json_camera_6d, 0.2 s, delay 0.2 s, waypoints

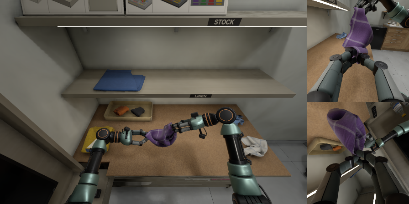R 106 127 590, -84 30 46, -41 24 -88, 0, tips 0 -7 145, 12 4 146, -12 1 147. L -34 203 656, 98 8 18, 8 67 -74, 0, tips 0 4 146, 12 -3 147, -12 -3 147. Base. Head 0 42. Camera 1619, 0 -74 -67
{"right": {"position": [0.106, 0.127, 0.590], "rotation": [0.370, 0.926, 0.078, -0.406, 0.236, -0.883], "gripper": 0.000, "thumb": [0.000, -0.007, 0.145], "index": [0.012, 0.004, 0.146], "middle": [-0.012, 0.001, 0.147]}, "left": {"position": [-0.034, 0.203, 0.656], "rotation": [0.178, -0.739, -0.650, 0.084, 0.669, -0.738], "gripper": 0.000, "thumb": [0.000, 0.004, 0.146], "index": [0.012, -0.003, 0.147], "middle": [-0.012, -0.003, 0.147]}, "base": [0.000, 0.000, 0.000], "head": [0.001, 0.734]}

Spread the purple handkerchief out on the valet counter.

{"right": {"position": [0.119, 0.144, 0.603], "rotation": [0.251, 0.965, -0.074, -0.448, 0.048, -0.893], "gripper": 0.000, "thumb": [0.000, 0.019, 0.130], "index": [0.012, -0.015, 0.136], "middle": [-0.012, -0.019, 0.135]}, "left": {"position": [-0.032, 0.177, 0.631], "rotation": [0.218, -0.746, -0.629, 0.142, 0.662, -0.736], "gripper": 0.000, "thumb": [0.000, -0.022, 0.129], "index": [0.012, 0.020, 0.135], "middle": [-0.012, 0.018, 0.135]}, "base": [0.000, -0.001, 0.000], "head": [0.001, 0.735]}
